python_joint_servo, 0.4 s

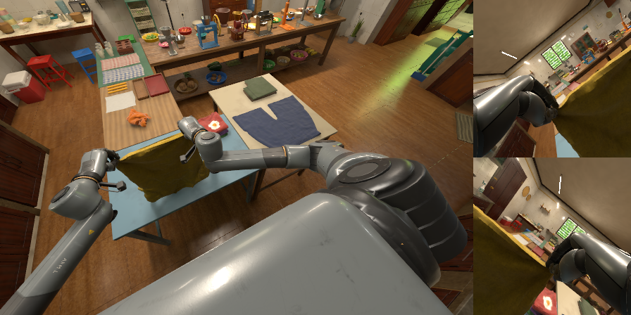R joints 29 42 -60 108 -25 -55 83, 605 -51 421, 54 8 -84, 83 13 55, 0, tips 15 51 118, 24 53 123, 6 59 124, -13 52 121. L joints 4 54 -33 113 -18 -33 72, 598 225 417, 54 -8 -84, -83 11 -54, 0, tips 16 -43 122, 24 -56 125, 6 -57 125, -13 -50 121. Torso joints 930. Base. Camera 113 -32 912, 49 -25 -83, -46 -89 0
right.servo_j([0.504, 0.735, -1.052, 1.886, -0.428, -0.960, 1.446])
right.gripper.move(0.000)
right.move_thumb(0.015, 0.051, 0.118)
right.move_index(0.024, 0.053, 0.123)
right.move_middle(0.006, 0.059, 0.124)
right.move_ring(-0.013, 0.052, 0.121)
left.servo_j([0.068, 0.936, -0.575, 1.972, -0.315, -0.580, 1.250])
left.gripper.move(0.000)
left.move_thumb(0.016, -0.043, 0.122)
left.move_index(0.024, -0.056, 0.125)
left.move_middle(0.006, -0.057, 0.125)
left.move_ring(-0.013, -0.050, 0.121)
torso.move(0.930)
base.move(0.000, 0.000, 0.000)

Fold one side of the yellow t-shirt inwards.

right.servo_j([0.538, 0.671, -1.043, 1.716, -0.465, -0.861, 1.483])
right.move_thumb(0.021, 0.067, 0.109)
right.move_index(0.023, 0.039, 0.116)
right.move_middle(0.006, 0.049, 0.120)
right.move_ring(-0.013, 0.053, 0.121)
left.servo_j([0.142, 0.838, -0.589, 1.801, -0.364, -0.498, 1.253])
left.move_thumb(0.021, -0.070, 0.108)
left.move_index(0.022, -0.036, 0.116)
left.move_middle(0.006, -0.047, 0.120)
left.move_ring(-0.013, -0.051, 0.121)
